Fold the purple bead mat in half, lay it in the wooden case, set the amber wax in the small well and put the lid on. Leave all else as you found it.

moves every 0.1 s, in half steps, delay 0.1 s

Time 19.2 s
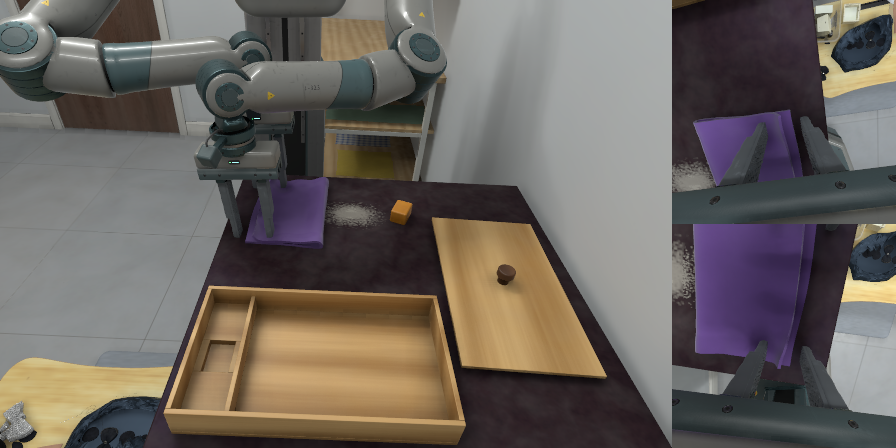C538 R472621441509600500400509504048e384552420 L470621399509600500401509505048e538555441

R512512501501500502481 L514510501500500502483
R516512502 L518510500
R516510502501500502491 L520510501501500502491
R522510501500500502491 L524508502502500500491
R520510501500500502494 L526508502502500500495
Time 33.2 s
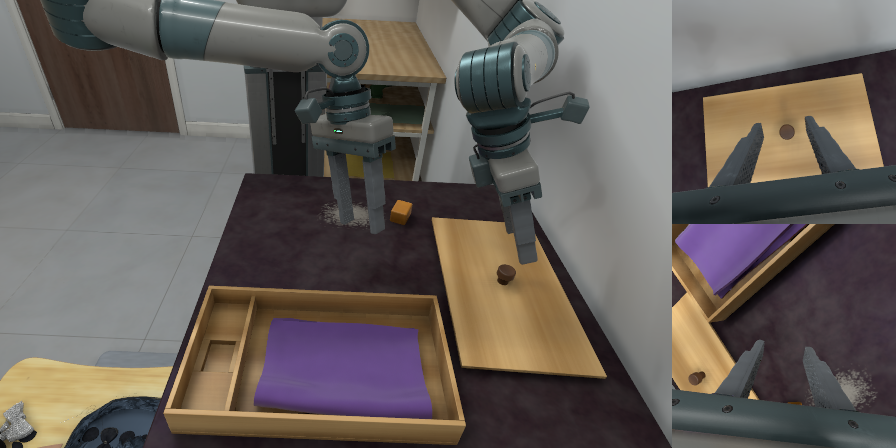C538 R519603386518596480437527573061e421527404 L578599372541591497494500400061e588542450

R551500580524578487503
R551500580524578487500
R553500580524578487504
R552502582526578488500
R551500580524576487500
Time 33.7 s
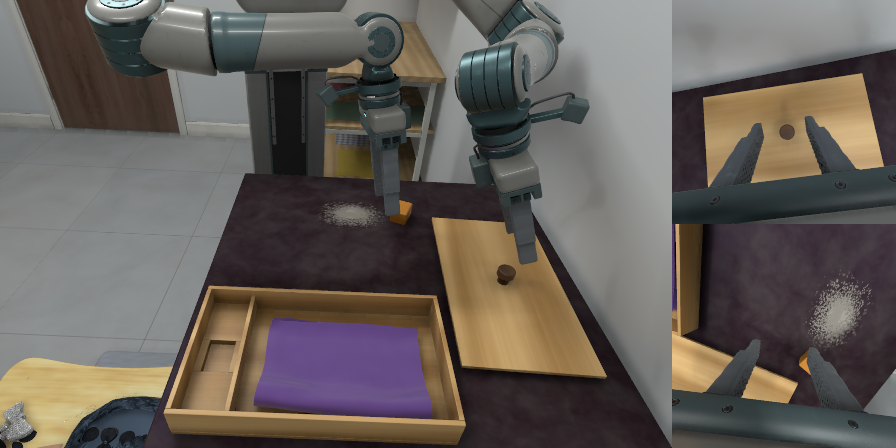C538 R529603402517598487487516598068e433536407 L578599372541591497494500400061e588542450

R543500570521568489500
R536500558516556492500
R520500536512534495500 L498498501
R508500516505516497503
R501498504
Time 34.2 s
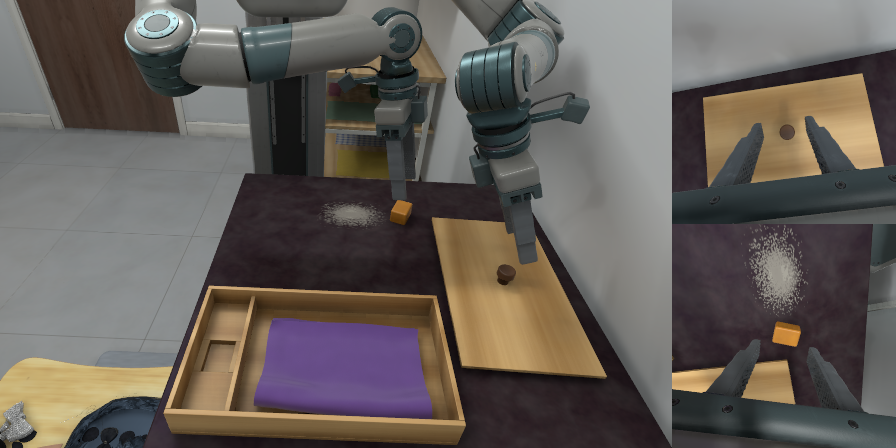C538 R539604416519598493536500593069e442545412 L578599372541591497494500400061e588542450

hold
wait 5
R496498501 L496496501
hold
R496498501
hold
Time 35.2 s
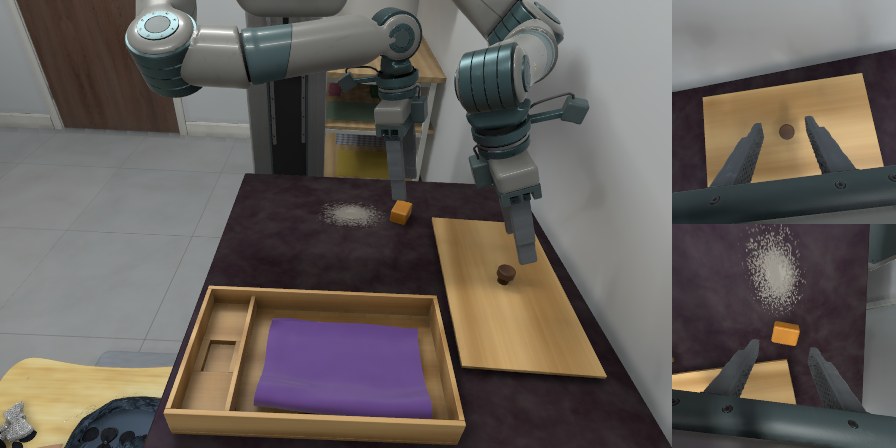C538 R539604416520598493536499593071e442545413 L578599371541591497494500400061e587542450

hold
L498498501
R498502501
R500512502500502500500
R500528502500504500500
R501546504498506500500
R501558502498508500500
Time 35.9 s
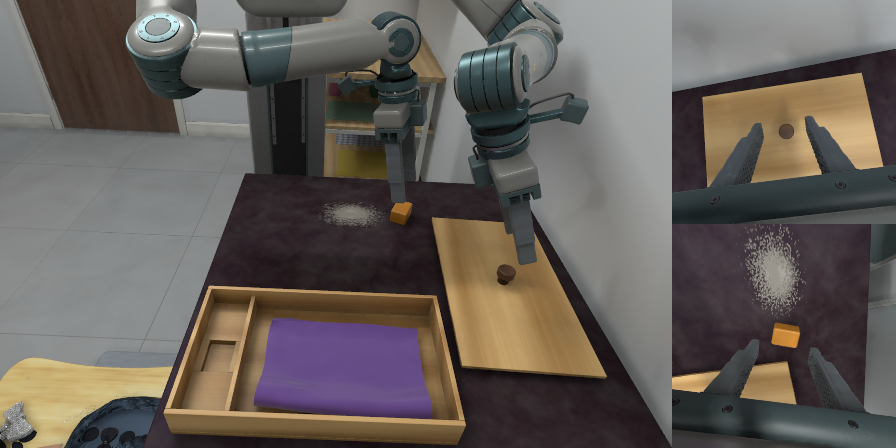C538 R539606416519598493537499593071e442546413 L577599371541591497494500400061e587542450

R499556504
R498544501
R498526501
hold
hold
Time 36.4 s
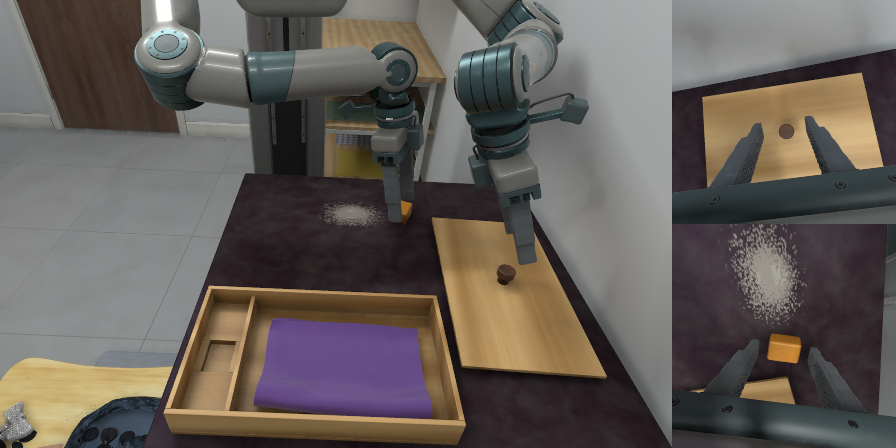C538 R540616417519598492541500591071e442552416 L577599371541591497494500400061e587542450

R498498501500500500460
R498498501500500500460
R498496501500500500476
R500496502
hold
hold
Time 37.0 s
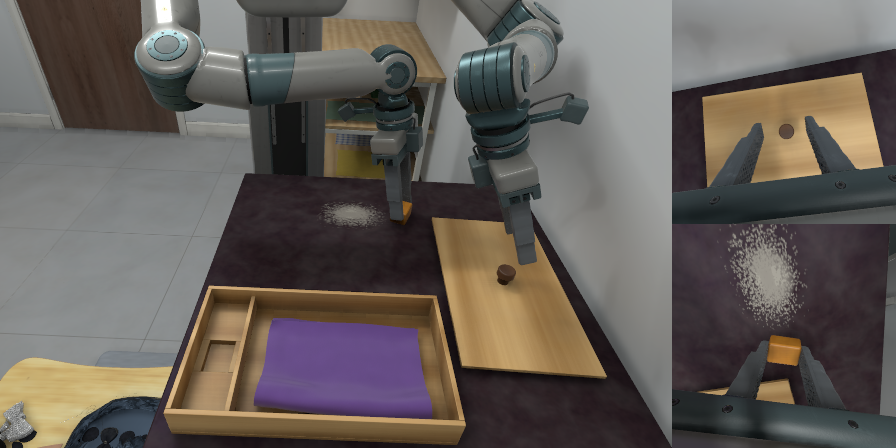C538 R539617416519598492541500591044e442552416 L577599371541591497494500400061e587542450

R498498501
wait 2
R498478501
R498456501
R493428494
R483418484500498500500
R465430459500494500500
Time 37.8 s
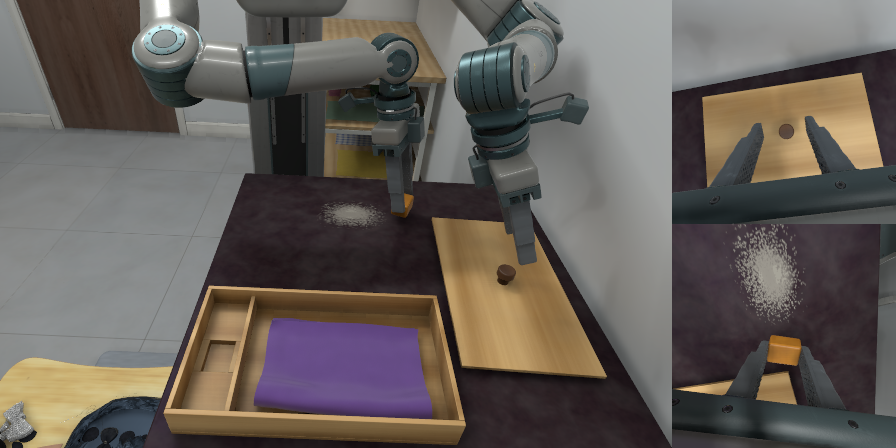C538 R539611416519598492541500591044e442549415 L577599371541591497494500400061e587542450

R444456435500490500500
R426480414500488500500
R419492407500486500500
R417498402500486500500
R417500402500488500500
